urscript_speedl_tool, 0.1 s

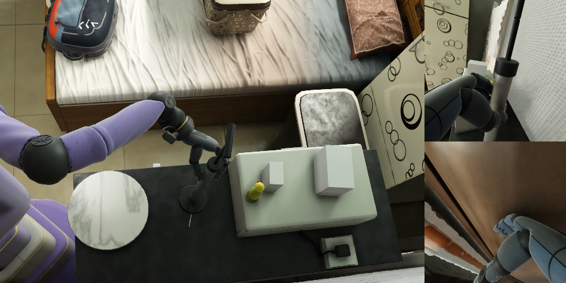R -369 1289 -142, 65 67 36, 23 28 -93, 83, tips 17 -11 104, 26 92 107, 7 92 107. L 127 1073 282, 13 61 -78, -99 1 -16, 20, tips 19 -22 106, 26 -57 107, 7 -57 107. Camera 1371, 12 94 32, 99 -13 0

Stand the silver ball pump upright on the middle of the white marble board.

speedl(in_tool([0.000, 0.000, 0.000, 0.00, 0.00, 0.00]), a=5) # right
rq_move(0) # right
set_thumb([0.000, 0.000, 0.000]) # right
set_index([0.000, 0.000, 0.000]) # right
set_middle([0.000, 0.000, 0.000]) # right
speedl(in_tool([0.005, 0.153, -0.013, -0.14, 0.00, 0.16]), a=5) # left
rq_move(240) # left
set_thumb([0.000, 0.000, 0.000]) # left
set_index([0.000, 0.000, 0.000]) # left
set_middle([0.000, 0.000, 0.000]) # left
